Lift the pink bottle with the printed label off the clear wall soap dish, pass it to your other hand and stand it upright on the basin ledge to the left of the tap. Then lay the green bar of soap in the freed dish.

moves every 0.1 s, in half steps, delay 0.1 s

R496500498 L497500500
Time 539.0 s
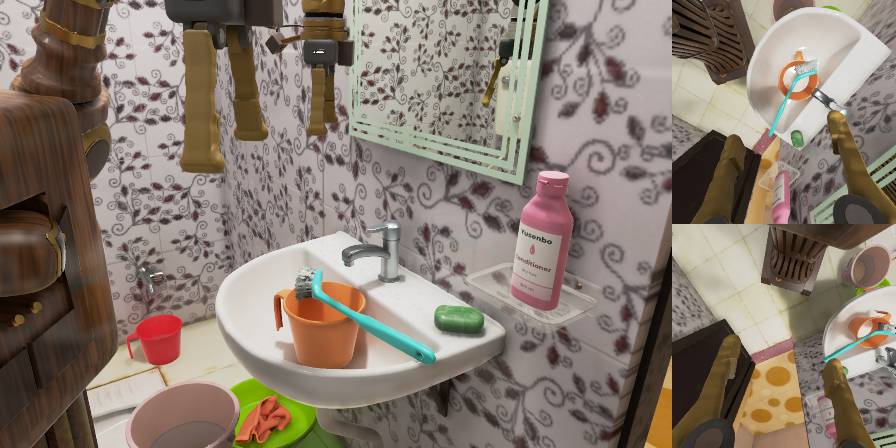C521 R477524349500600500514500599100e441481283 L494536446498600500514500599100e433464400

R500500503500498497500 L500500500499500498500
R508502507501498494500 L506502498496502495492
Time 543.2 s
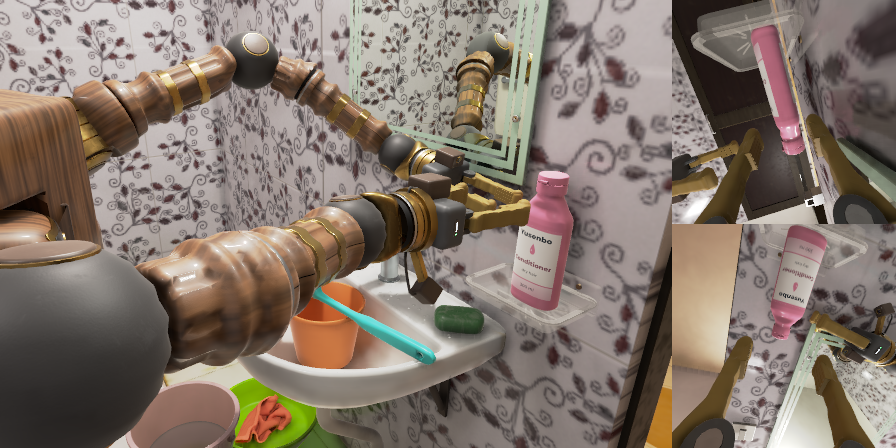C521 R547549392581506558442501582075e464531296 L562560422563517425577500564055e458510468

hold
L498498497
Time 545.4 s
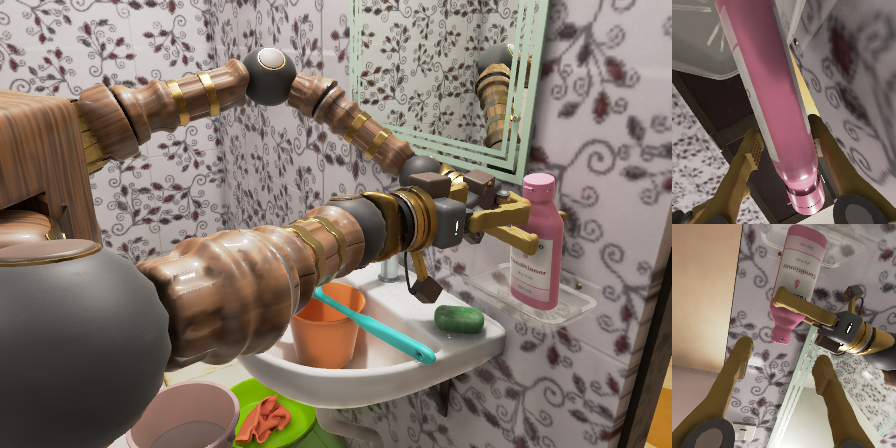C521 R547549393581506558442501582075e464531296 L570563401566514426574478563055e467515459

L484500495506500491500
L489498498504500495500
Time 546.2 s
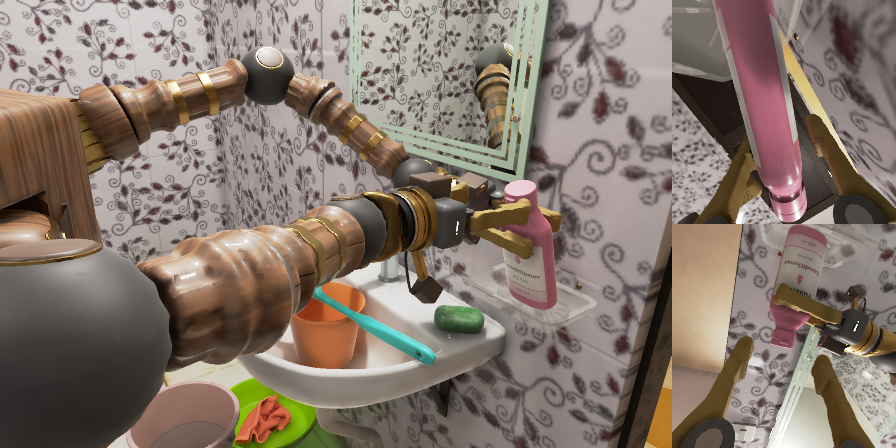C521 R548549393582506558442501582061e464531297 L568563400567513427573471562055e466515461

R531500525501508502500e500526564
R540502530501508502500e498534578
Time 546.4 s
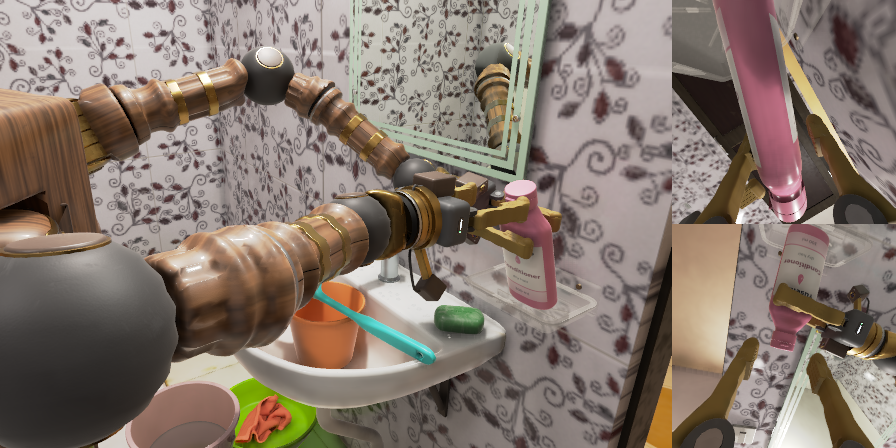C521 R550549395583506556444501583061e464531300 L568563400567513427573471562055e466515461

R544502532501506502500
R540502530
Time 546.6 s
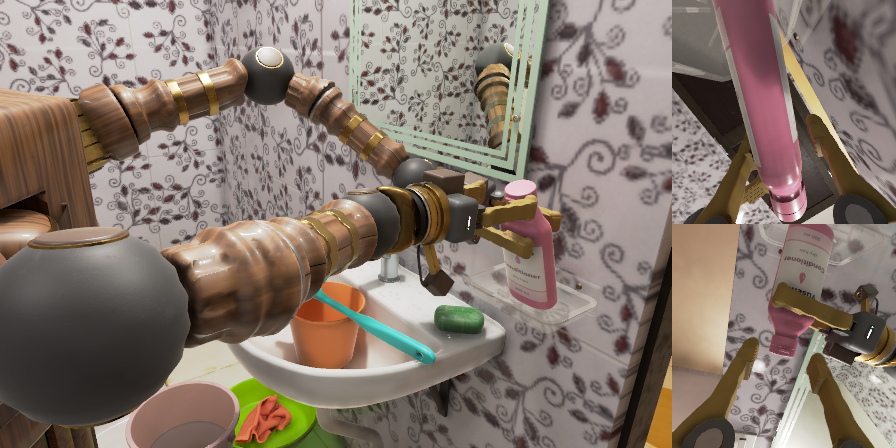C521 R553549397583507555445500584061e464532303 L568563400567513427573471562055e466515461

R535500527
R524498519
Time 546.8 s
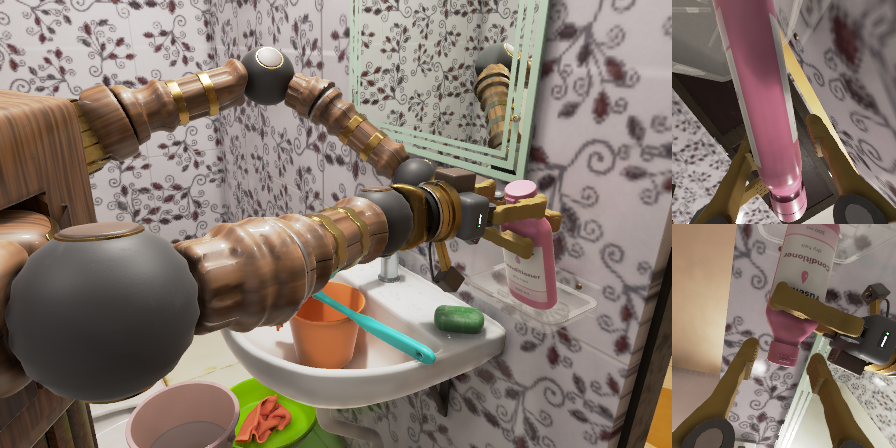C521 R558550400584507554446500584061e463534311 L568563400567513427573471562055e466515461

R516498511
R506498505
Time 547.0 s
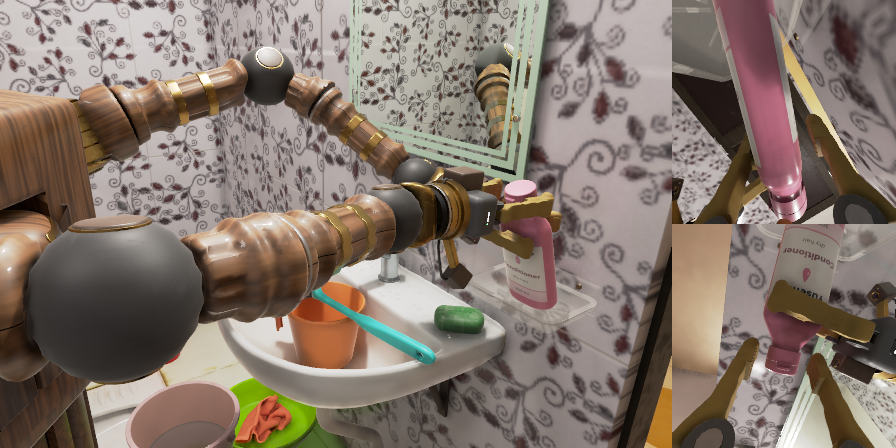C521 R560550401584507554446500584061e463534314 L568563400567513427573471562055e466515461

hold
hold
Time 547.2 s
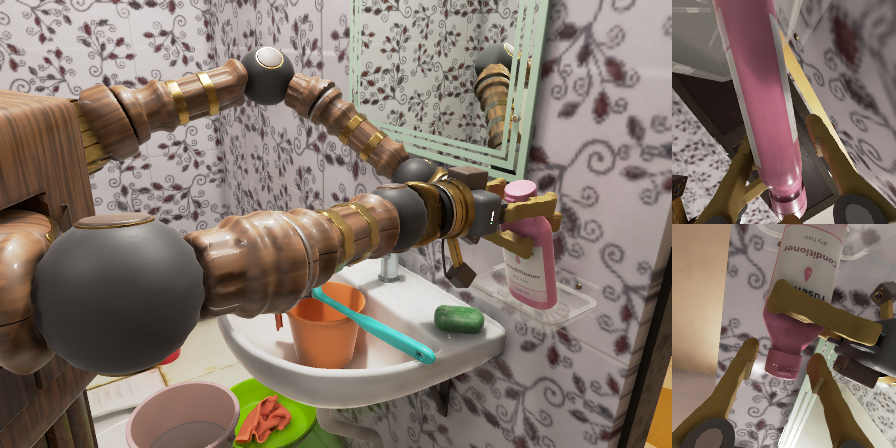C521 R561550402584507554446500584061e463535316 L568563400567513427573471562055e466515461

R492496499502500499464
hold
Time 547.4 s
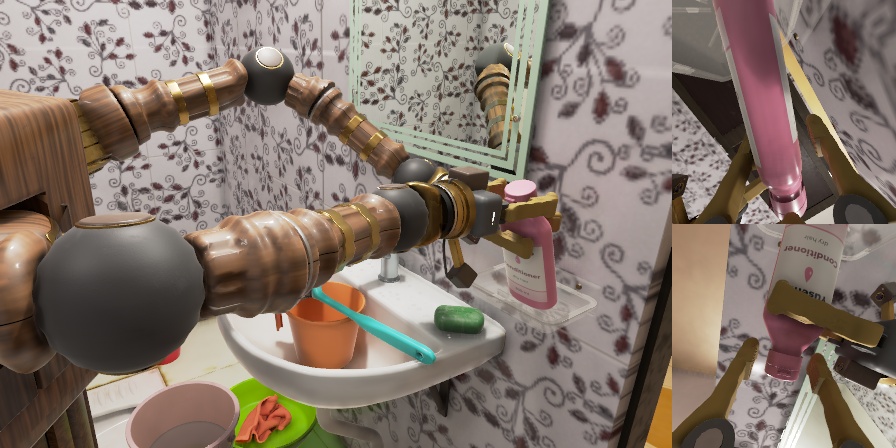C521 R561550402584507554446500584061e463535316 L568563400567513427573471562055e466515461

hold
hold
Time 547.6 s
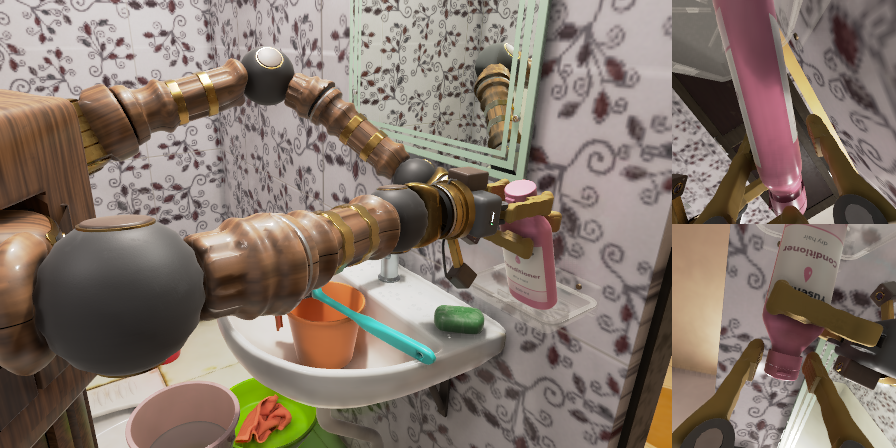C521 R561550402584506554446499584037e463535316 L568563400567513427573471562055e466515461

hold
hold
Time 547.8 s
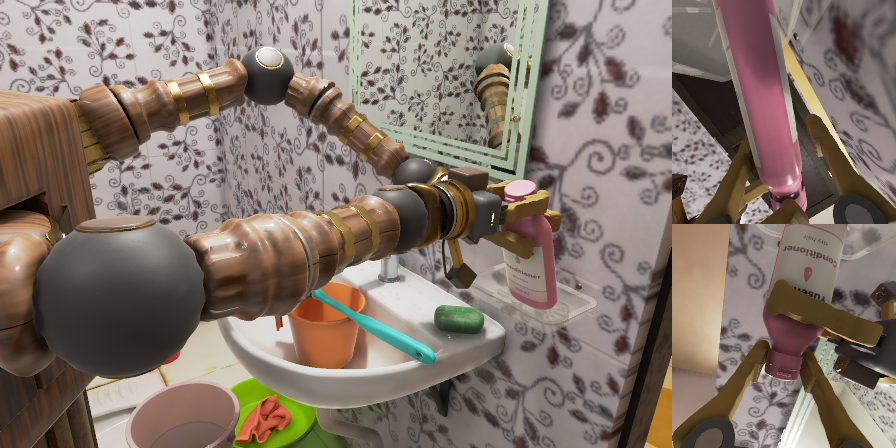C521 R561550402584506554446499584037e463535316 L568563400567513427573471562055e466515461

hold
hold
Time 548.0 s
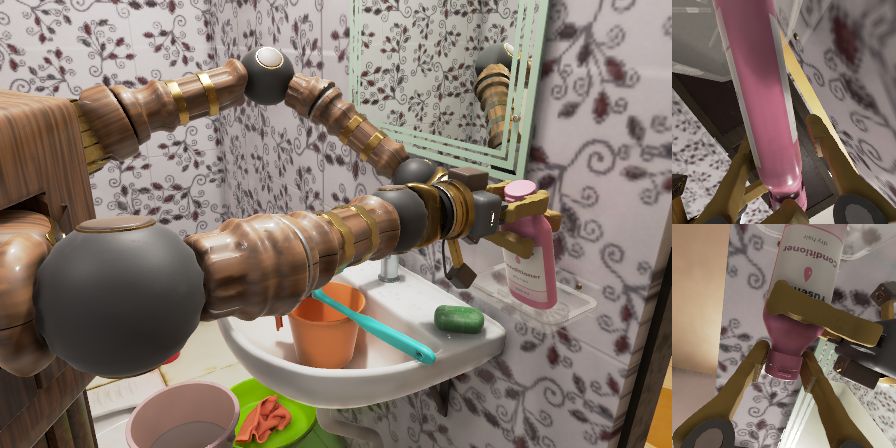C521 R561550402584506554446499584037e463535316 L568563400567513427573471562055e466515461

hold
hold
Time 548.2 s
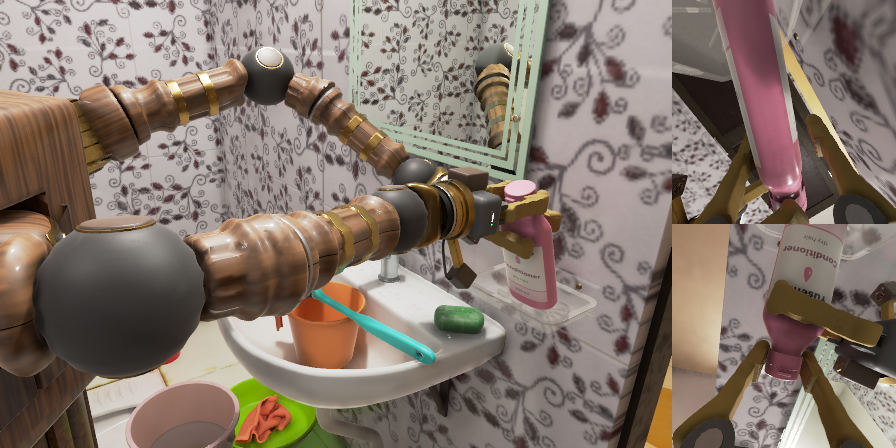C521 R561550402584506554446499584037e463535316 L568563400567513427573471562055e466515461

R494496499
hold
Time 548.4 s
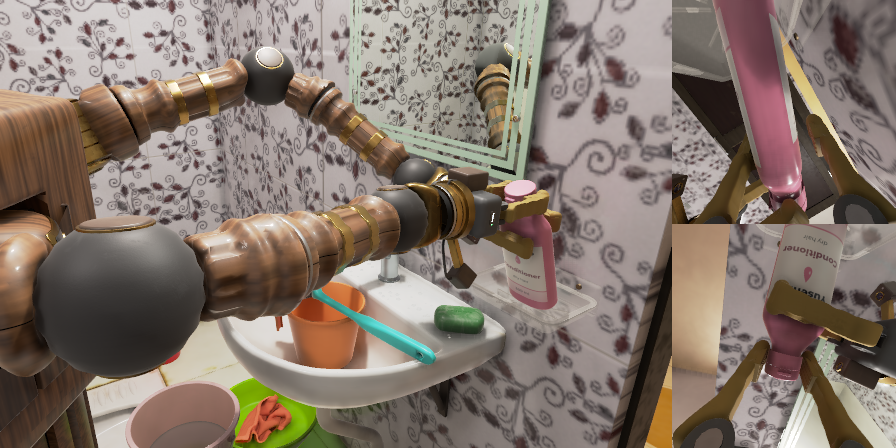C521 R561550402584506554446499584037e463535316 L568563400567513427573471562055e466515461

hold
L496500501
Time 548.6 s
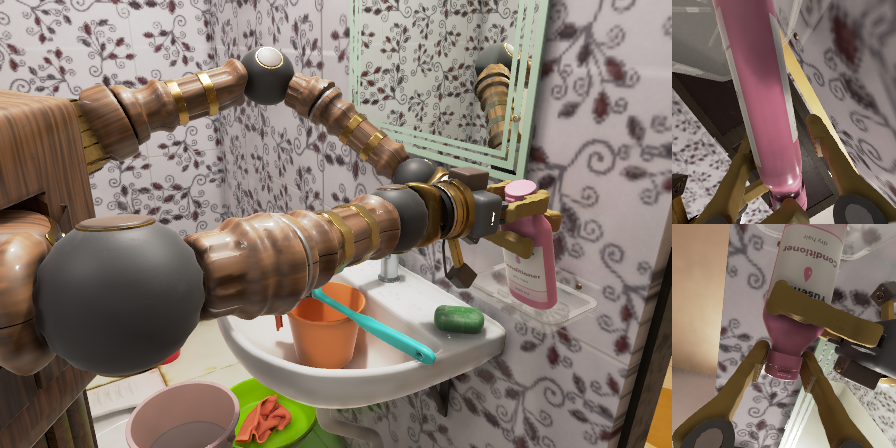C521 R561550402584507554446499584037e463535316 L568563400567513427573471562055e466515461

hold
hold
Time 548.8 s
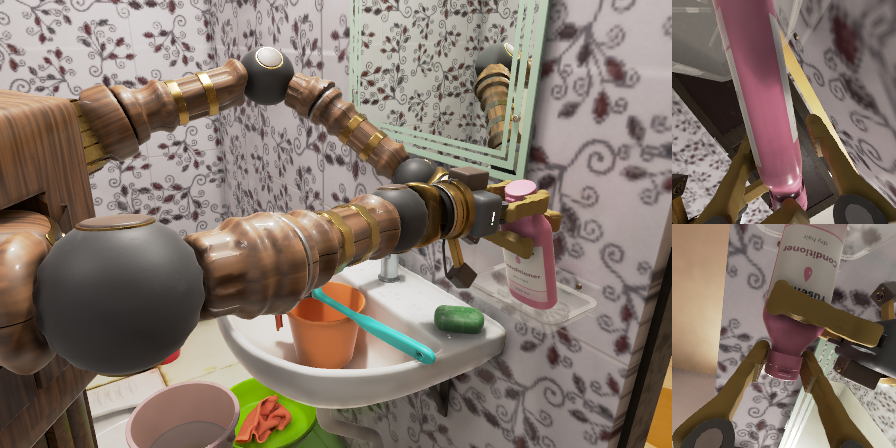C521 R561550402584507554446499584037e463535316 L568563400567513427573471562055e466516461

hold
hold
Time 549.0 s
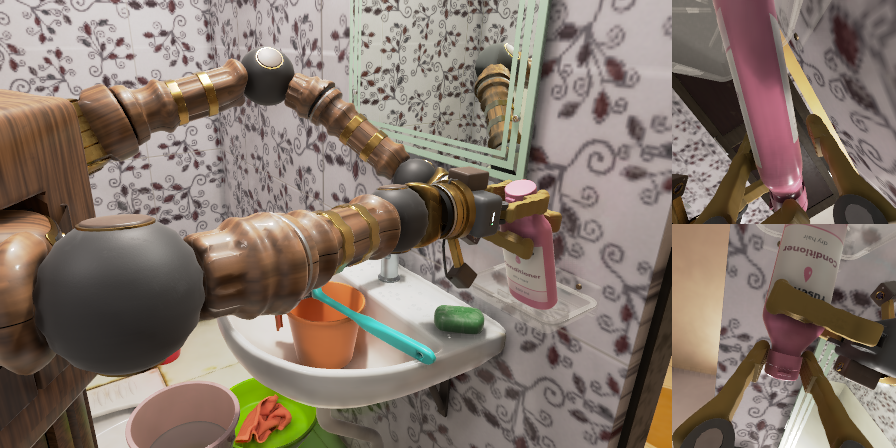C521 R561550402584507554446499584037e463535316 L568563400567513427573471562055e466516461

Re495536521
Re495546521
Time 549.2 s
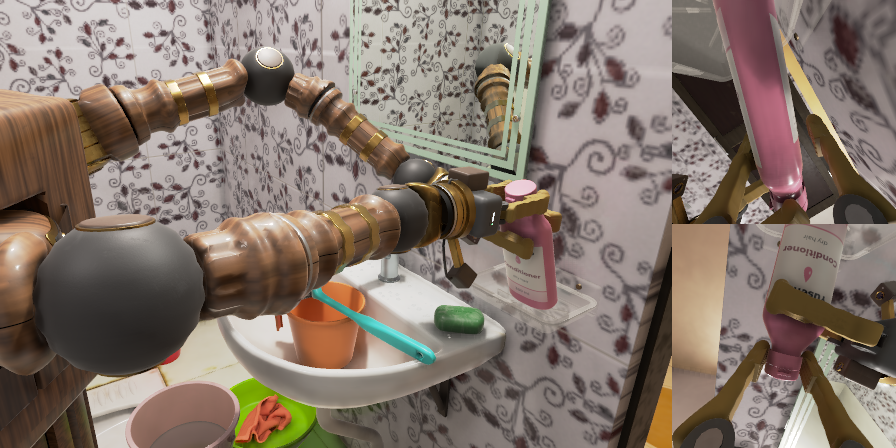C521 R561550402584507554446499584037e463535316 L568563400567513427573471562055e466516461

R495496496500500500500e493556520
R495496496e492552523
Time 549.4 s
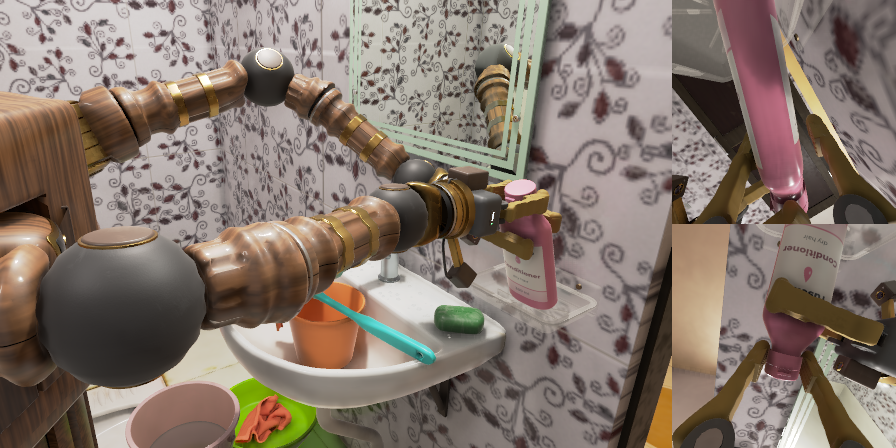C521 R561550402584507554446500584037e463539315 L568563400567513427573471562055e466516461

R495494496500500500500e491542524 L492496499500498500518
R492490496 L485494493
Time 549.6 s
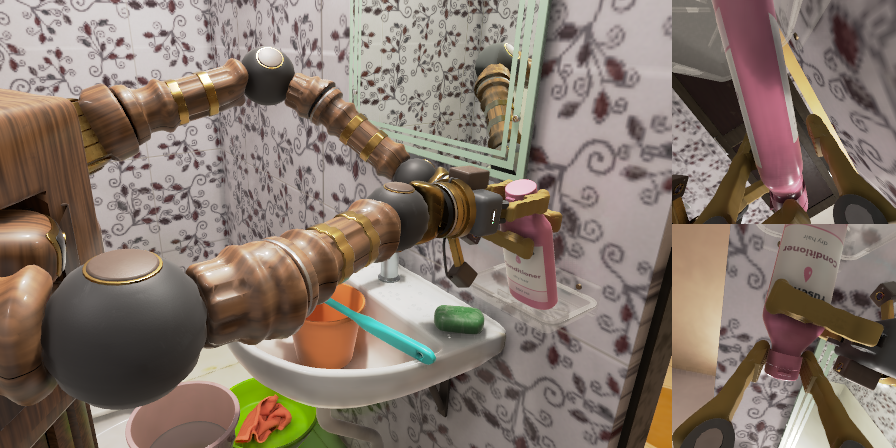C521 R561550402584507554446500584037e462542316 L568563400567513427573471562055e466515461

R490482497498500501500 L480488490501500504500
R489468496496500505500 L480478493506502508500
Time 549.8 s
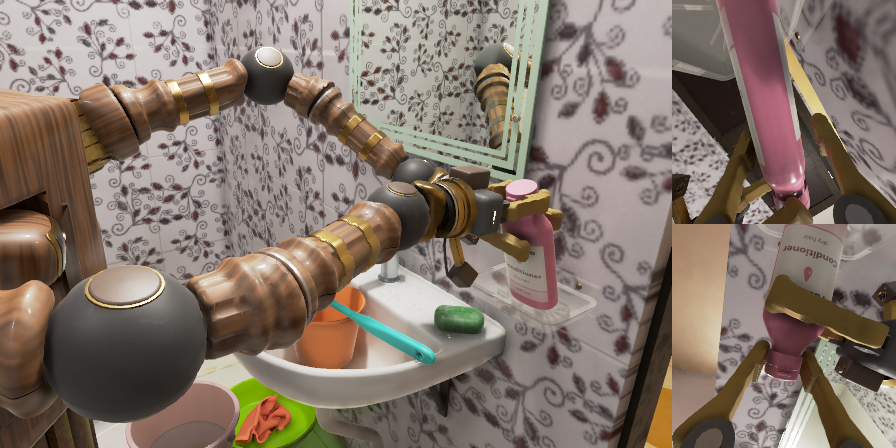C521 R561549402584508554446500584037e462543315 L567563400567514427573472562073e465515462

R485456496495500506500 L478468497509502513500
R480446497493498508500 L474462502512500516500
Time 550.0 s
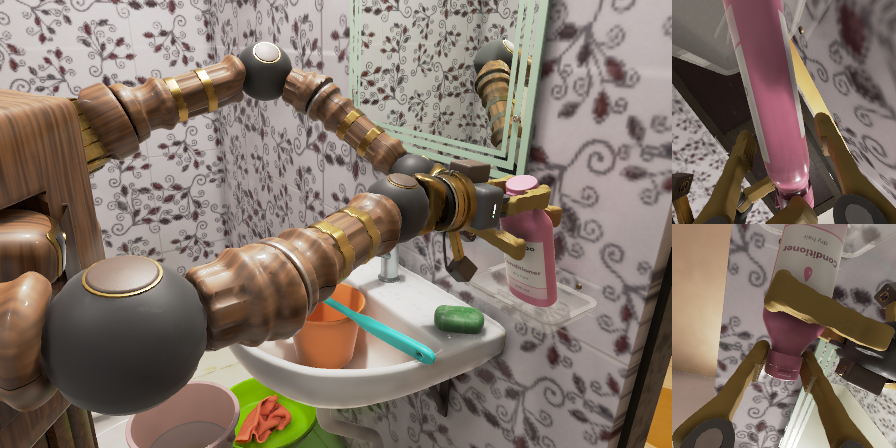C521 R561546402584510554446500584037e463539315 L566561399566517427575473561073e464512462

R468450504491494512500 L466462511510498520500
R455458513489488513500 L451470521508492521500
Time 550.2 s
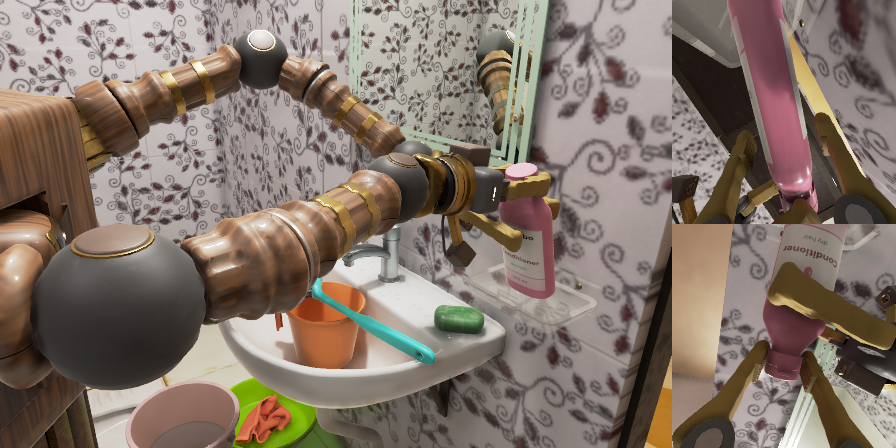C521 R559542402583513554445500584037e463533313 L564558399565523428576475560073e462506462

R439470528486482515500e492428506 L435480533505486524500
R424482539483476517500e488428511 L419492545503480528500
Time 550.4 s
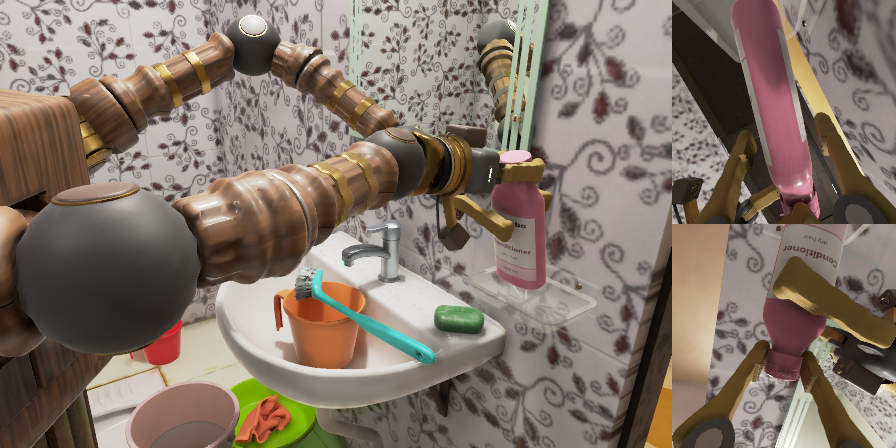C521 R556539404580518557442500581037e463526312 L560556401566528430575478562073e458502464

R412492545481472519500e486426518 L406500552500478530500
R407494549480470520500e483436520 L399506555498476531500
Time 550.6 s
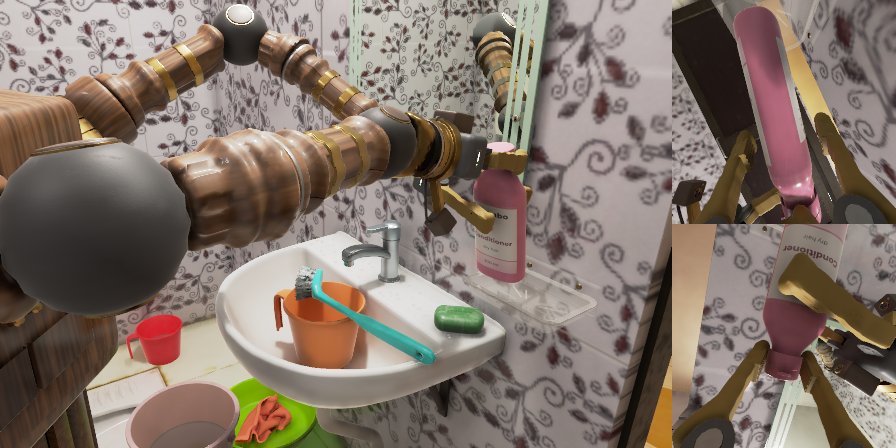C521 R550538408574525562436501577037e462519313 L553555405567534434573484566073e451498468

R407496549481468519500e487458522 L398508550498476531497
R413494547483470517500 L403508547500478530500
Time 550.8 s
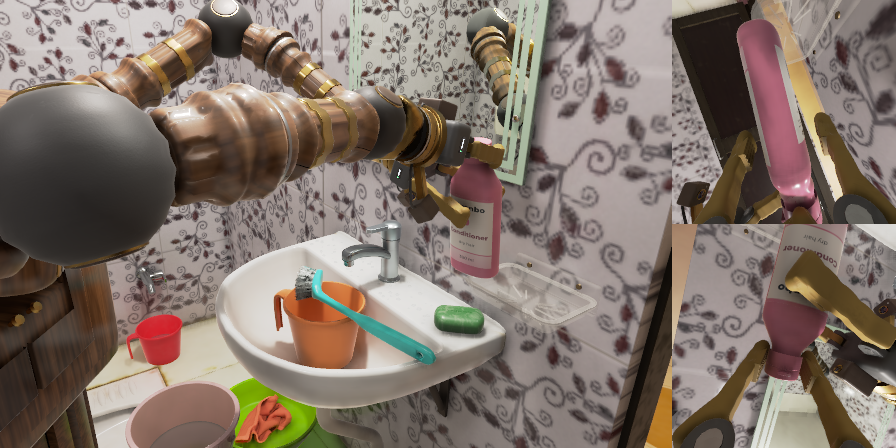C521 R544537412567533566429501571037e460514314 L545556410568539438570491571070e444497474

R422496543488474514500 L417506539501482524500
R435496530490480510500 L437504529499486518500
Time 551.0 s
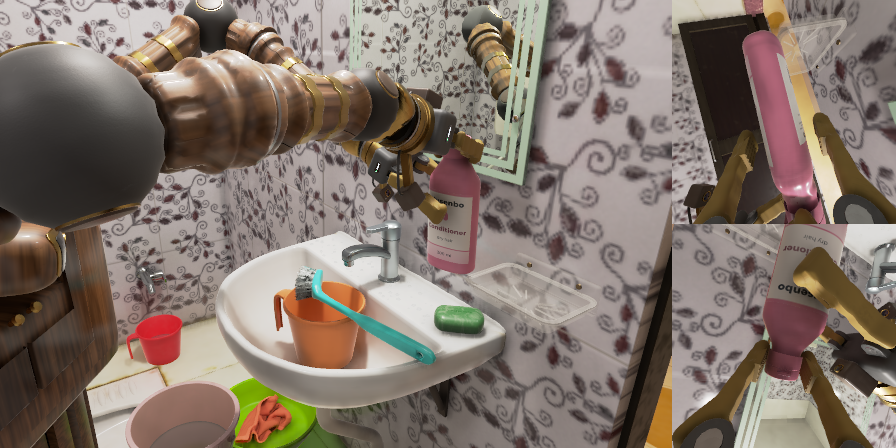C521 R539537415562538569425501566037e459512315 L540556412568543441567495574070e441496476

R454496519495488506500 L459502518
R470498510
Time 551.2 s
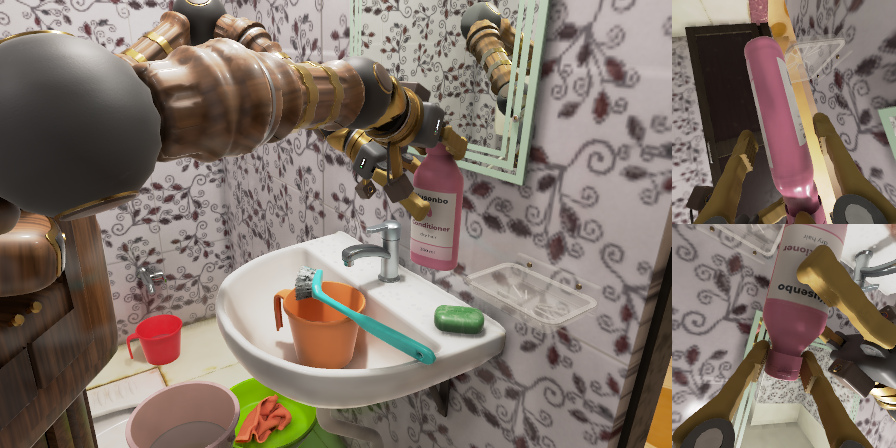C521 R534537418556541572421501561037e459510316 L534557415568546444564499577070e435494478

L488500504500498503500
L492500503
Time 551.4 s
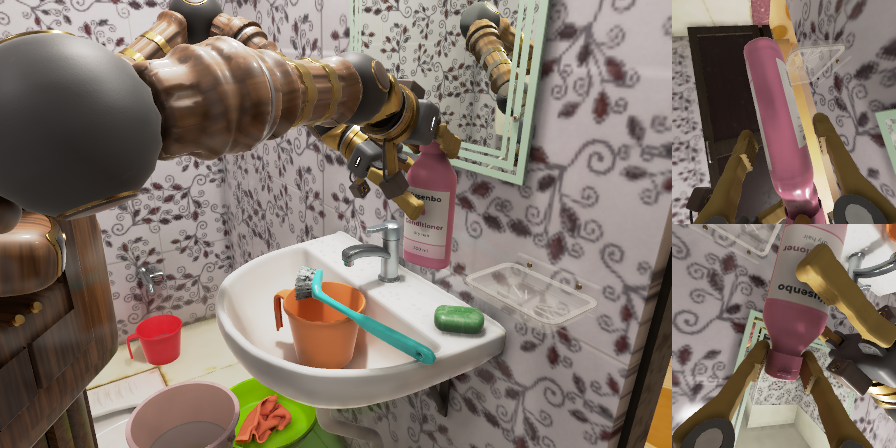C521 R534537418555542572421500561037e459511316 L534557415568547444564500577070e434493478

hold
hold
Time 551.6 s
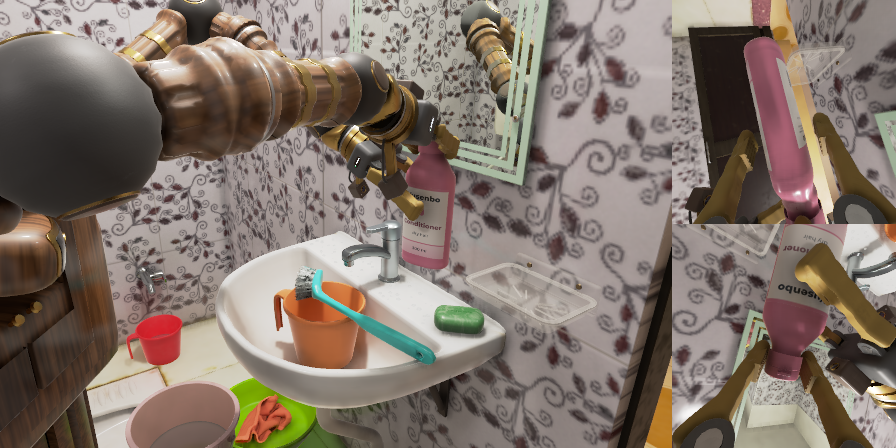C521 R533537419555542572421500561037e459511316 L533557415568547444563500577070e434493478

hold
hold
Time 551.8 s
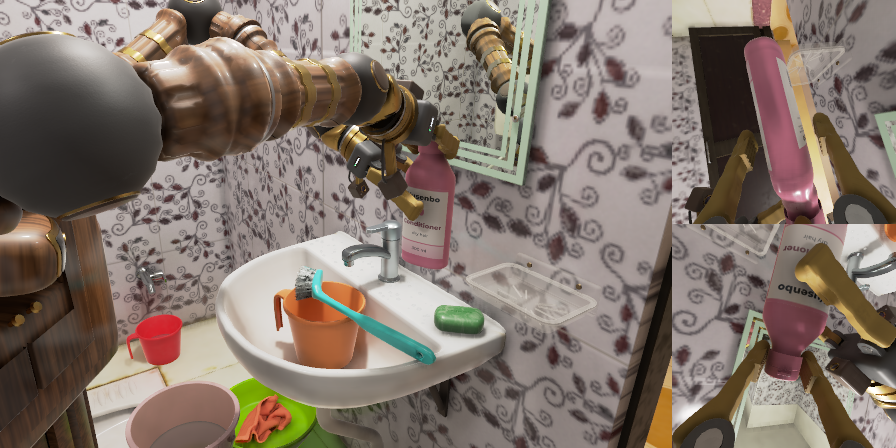C521 R533537419555542572421500561037e459511316 L533557415568547444563500577070e434493478

hold
R490498497
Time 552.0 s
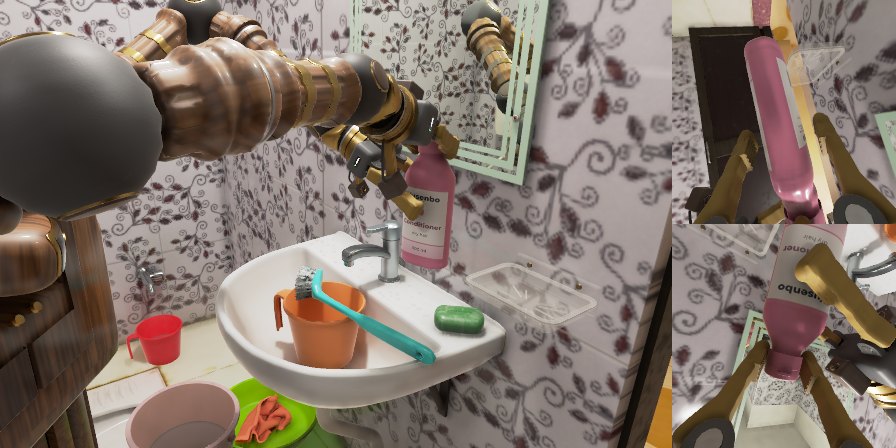C521 R533537419555542572421500561037e459511316 L533557415568547444563500577070e434493478

hold
hold
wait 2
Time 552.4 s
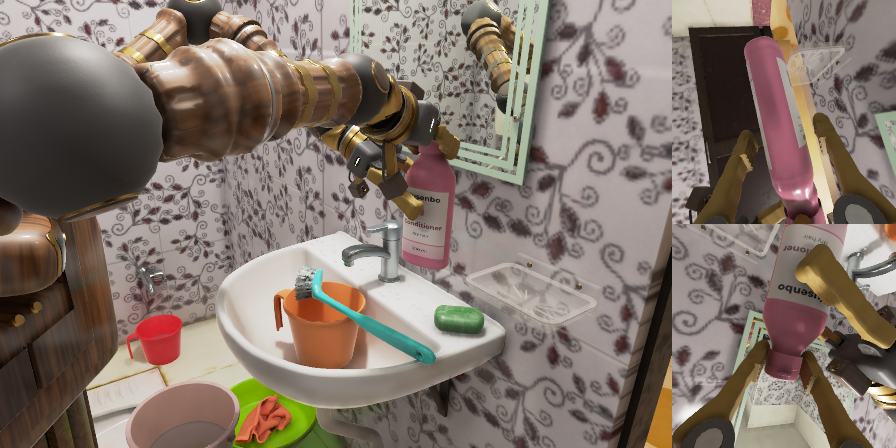C521 R534537419555542572421500561037e459511316 L534557415568547444564500577070e434493478

L495498504
hold
L496498505
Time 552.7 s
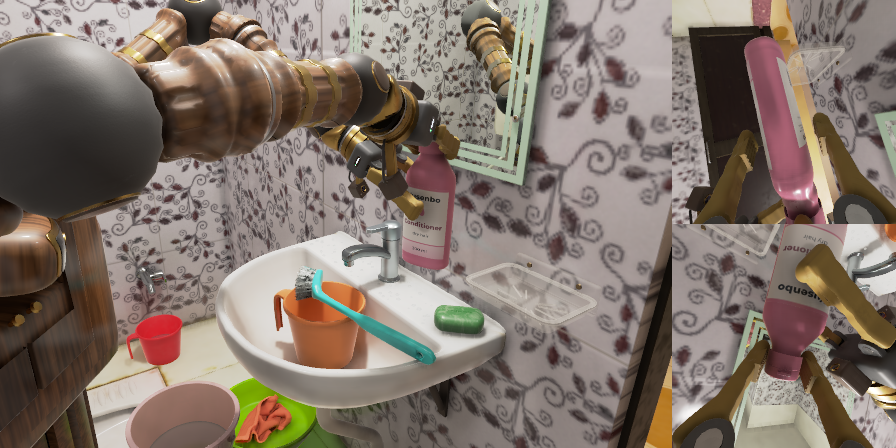C521 R534537419555542572421500561037e459511316 L534557415568547444564500577070e434492478

hold
hold
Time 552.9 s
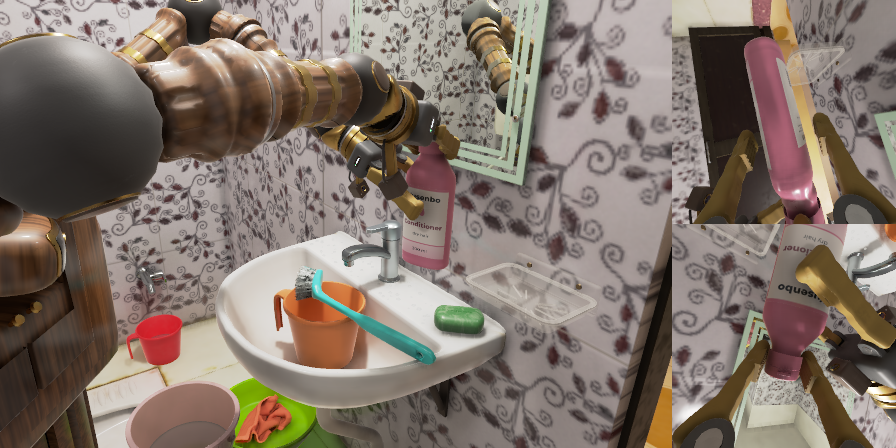C521 R534537419555542572421500561037e459511316 L534557415568547444564500577070e434492477

hold
L496500501501498502462
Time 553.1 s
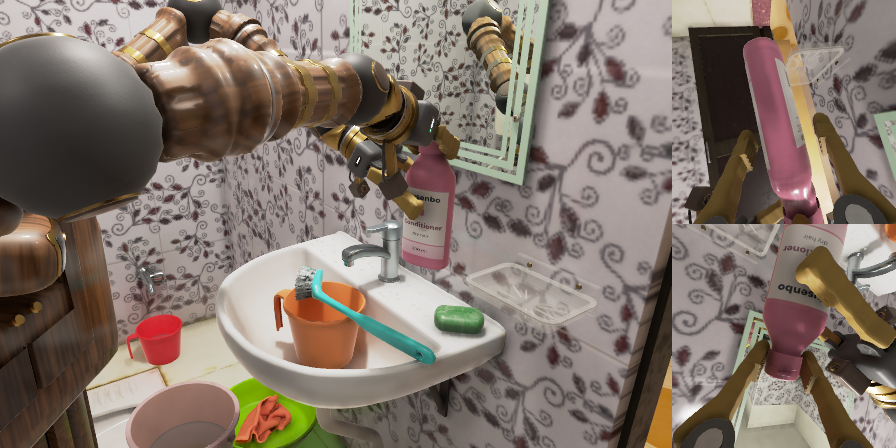C521 R534537419555542572421500561037e459511316 L534557415568547444564500577070e434492477

R489498496
hold
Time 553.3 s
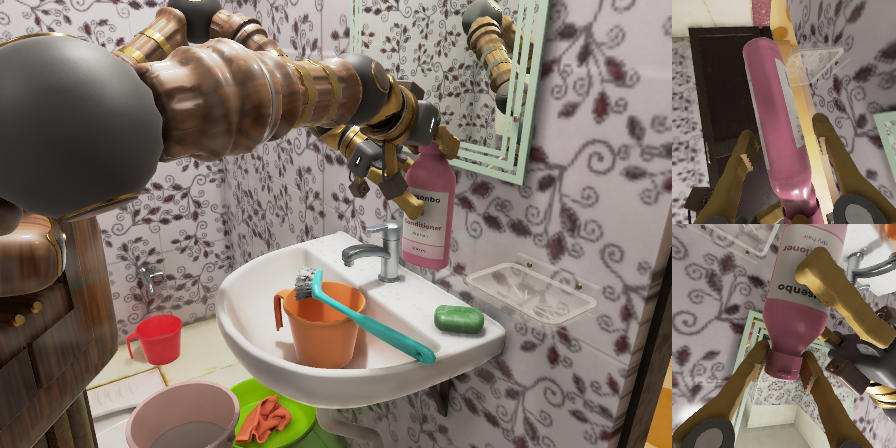C521 R534537419555542572421500561037e459511316 L534557415568547444563500577063e434492477

L494498502
hold
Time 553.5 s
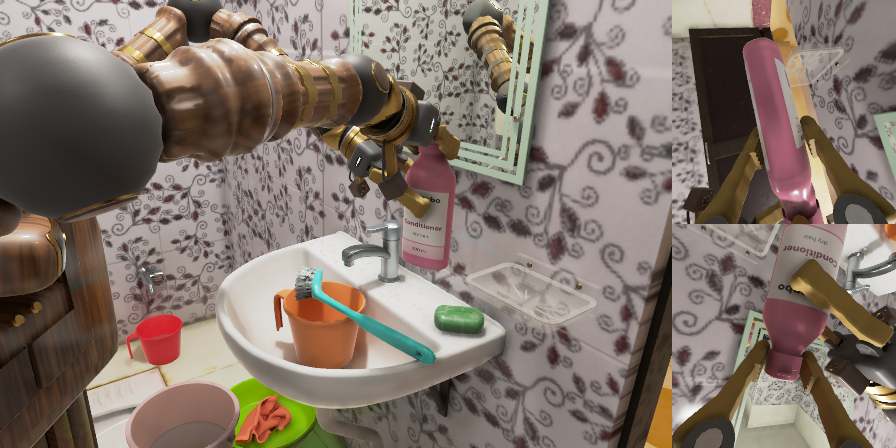C521 R534537418555542572421500561037e459511316 L534557415568548444563500578040e434492477

hold
hold
hold
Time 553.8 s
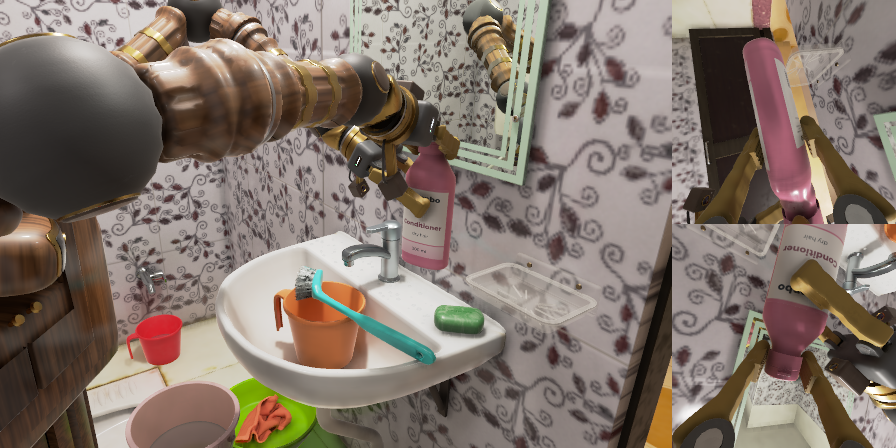C521 R534537418555542572421500561037e459511316 L534557415568548445563500578040e434491477

R490498497500500500523
hold
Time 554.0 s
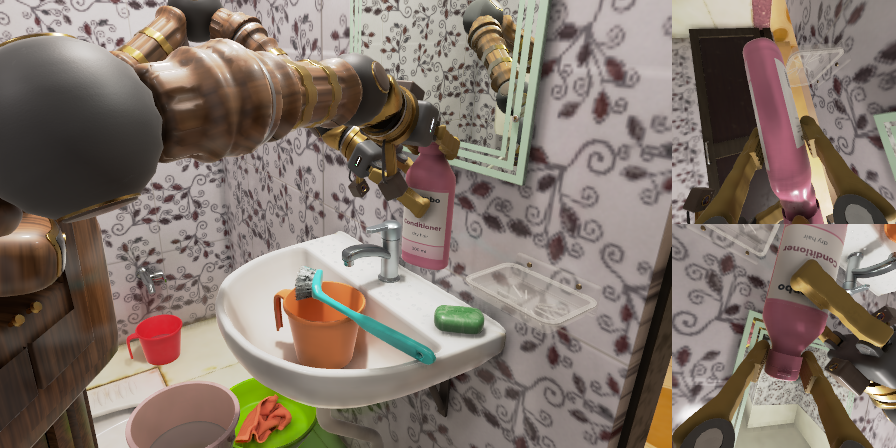C521 R534537418555542572421500561037e459511316 L534557415568548444563500577040e434491477

R489500498
hold
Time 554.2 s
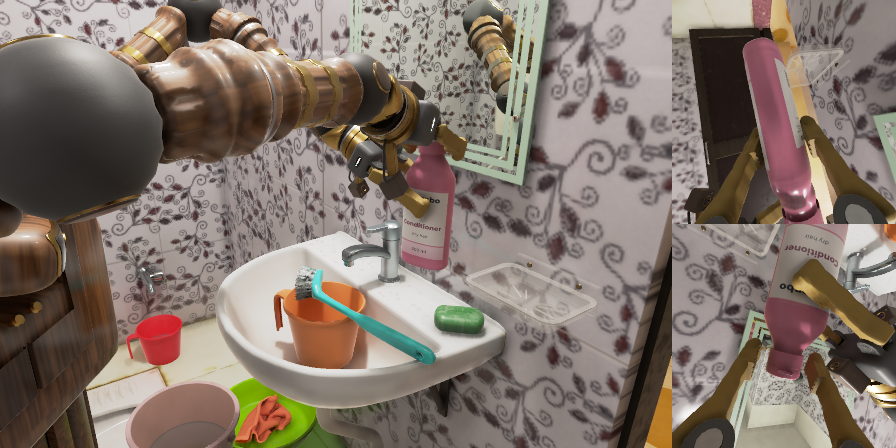C521 R534537418555542572420500561060e459511316 L534557415568548445563500578040e434491477

hold
hold
hold
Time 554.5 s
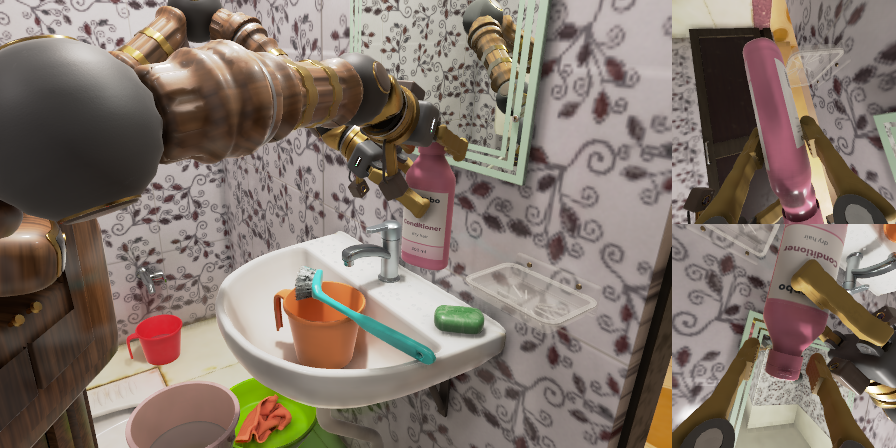C521 R534537418555542572420500561060e459511316 L534557415568548444563500578040e434491477

hold
hold
R489498498
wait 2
R484494492
R479490485 L495498504
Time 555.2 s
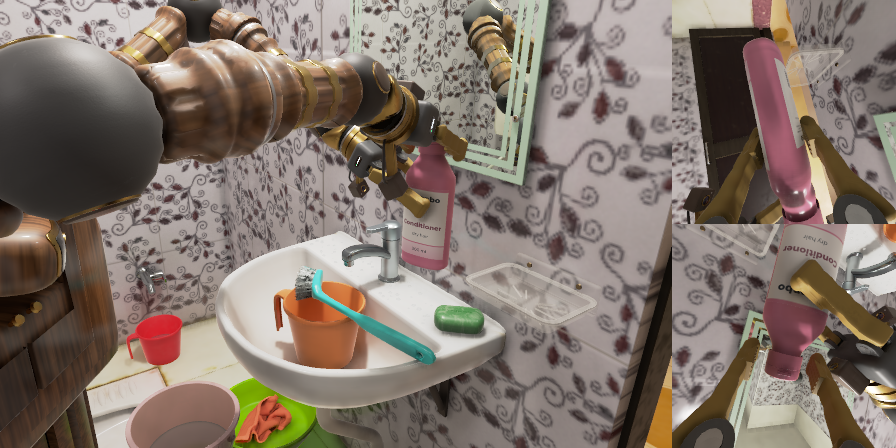C521 R534537418555542572420500561060e459511316 L534557415568548444563500578040e434491477

R469482471 L489498513502496499500
R459476458 L483496527502490499500
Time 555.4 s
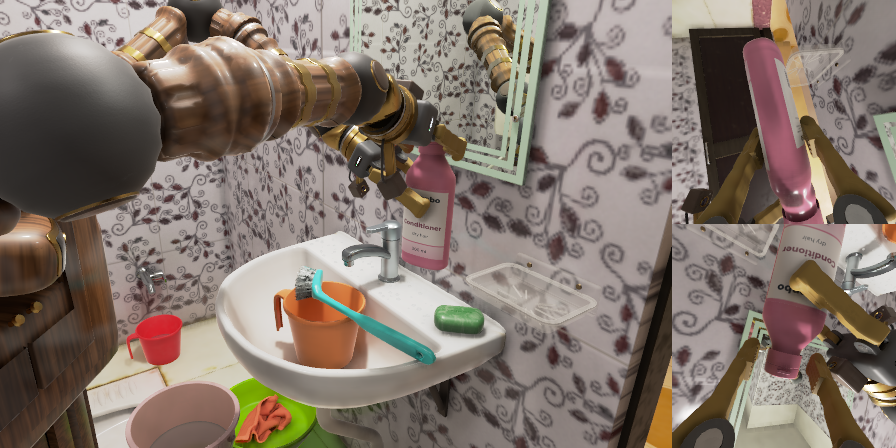C521 R533536417555542572420500561060e459509313 L534557416568548444563500578040e434492477

R453472450 L473496555500482497500
R450472450 L462494580499474498500
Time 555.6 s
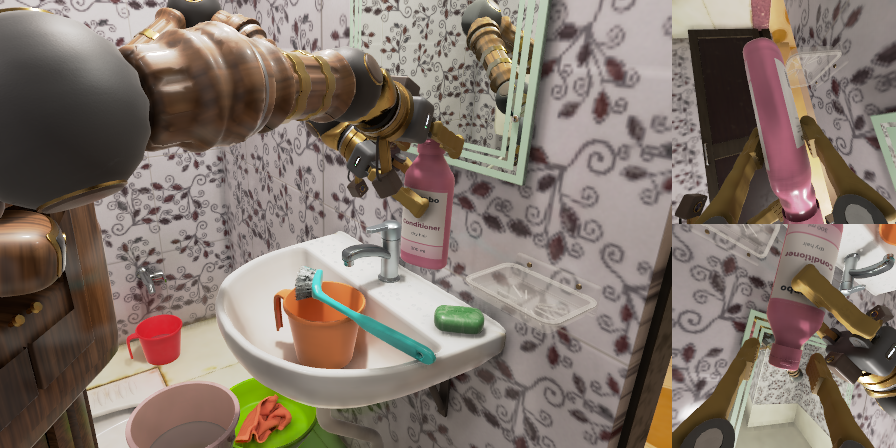C521 R530534414555542572420500561060e458505308 L533557418570548447561500579040e431496482

R460478460 L460500584496470501500e442650587
R470486473 L458498585500470500500e442714583
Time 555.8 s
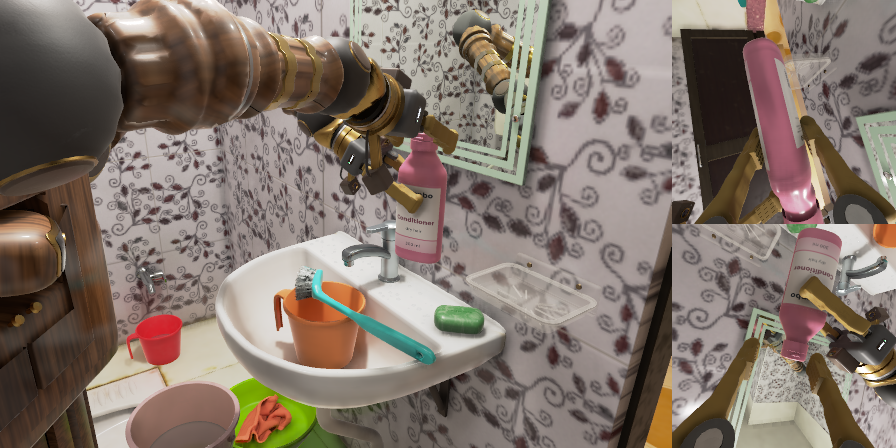C521 R527532410555542572421500561060e457502303 L530557424574547452555500583040e424506490

R480494483 L459498572500476500500e460728557
R484496489 L462494573502478499500e469692525
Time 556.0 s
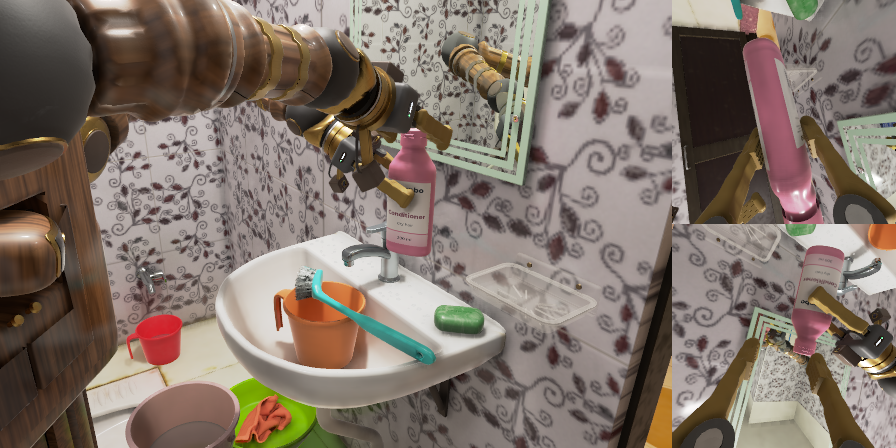C521 R525531408555542572421500561060e456501301 L528558429577548457549500587040e419529496

R485496493 L461470586498472494500e462650503
L451470608500464493500e455596493
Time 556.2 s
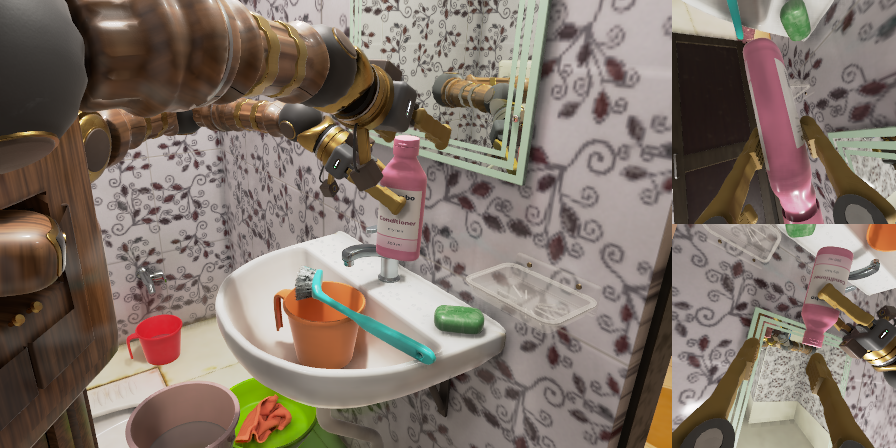C521 R525531407555542572420500561060e456501301 L527560433578549461545501589040e418541497

L440502628500456500500e439570495
L440500641500452500500e436536497
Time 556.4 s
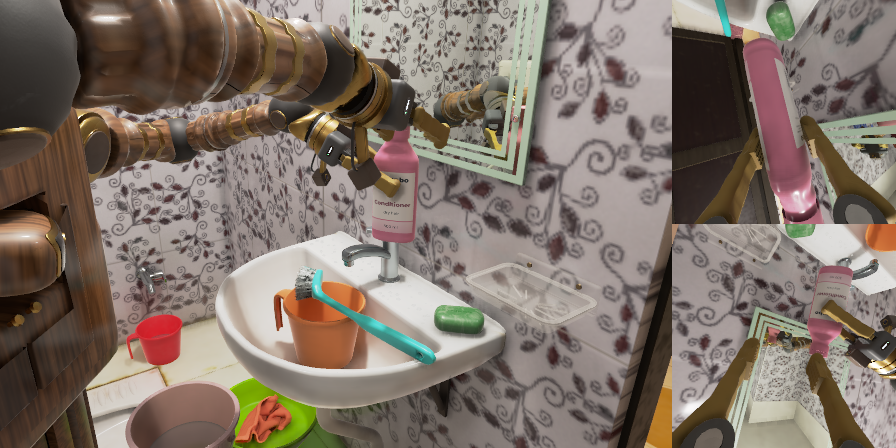C521 R524530407555542572420500561060e456500301 L522557443583547470534500594040e410557495

L438498642500450500500e433518500
L441498643500450500500e442512498
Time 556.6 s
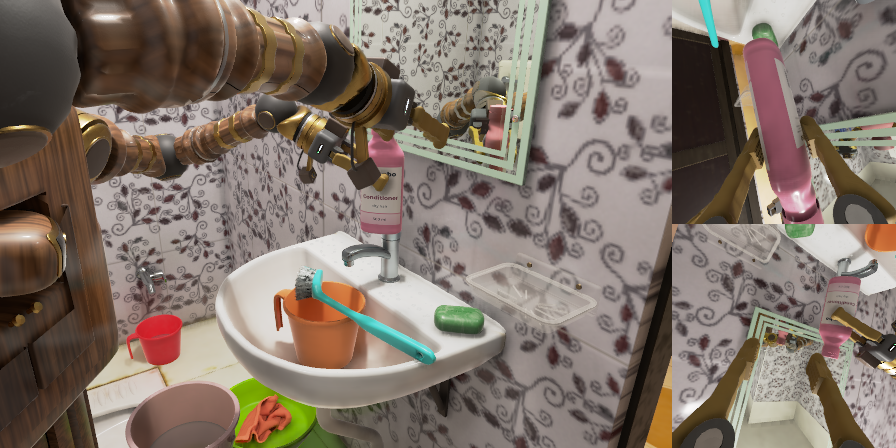C521 R524530407555542572420500561060e456500301 L519557452585547478525500597040e406560495

L446508642500454500500e452518493
L454518640500458500500e463522490
